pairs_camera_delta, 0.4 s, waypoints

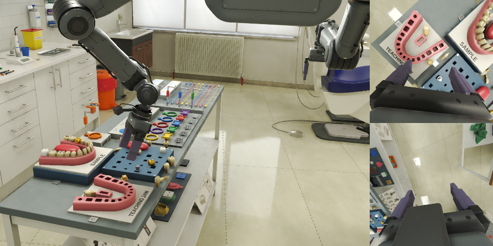R 566 -193 1583, -3 93 37, 97 11 -22, 94. L -195 93 1263, -37 91 21, -38 -35 86, 94. Base. Camera 690, 3 -93 -37

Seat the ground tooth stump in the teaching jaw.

L: position x=-2 y=+30 z=+11 rotation rx=-0.5 ry=+1.0 rz=+0.5 grip=-40 | base forward=+0 left=+0 turn_left=+0.0
